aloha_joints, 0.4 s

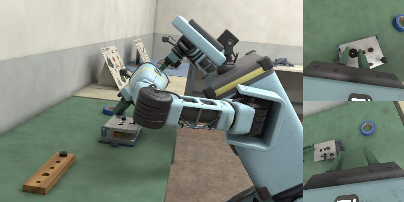R joints 154 56 -75 136 -90 98 79, 434 -218 243, 64 1 -77, 1 -100 -1, 60. L joints 131 36 -82 121 -114 77 60, 538 59 125, 57 -29 -77, -46 -89 -1, 27. Torso joints 289. Base. Camera 264 1355 473, 11 -97 -22, -99 -14 9
[2.283, 0.620, -1.431, 2.105, -1.987, 1.343, 1.053, 0.24, 2.681, 0.979, -1.310, 2.373, -1.565, 1.709, 1.378, 0.54, 0.289, 0.000, 0.000, 0.000]

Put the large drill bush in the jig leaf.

[2.242, 0.579, -1.453, 2.113, -2.047, 1.320, 1.070, 0.00, 2.680, 0.980, -1.310, 2.374, -1.565, 1.708, 1.378, 0.54, 0.289, 0.000, 0.000, 0.000]
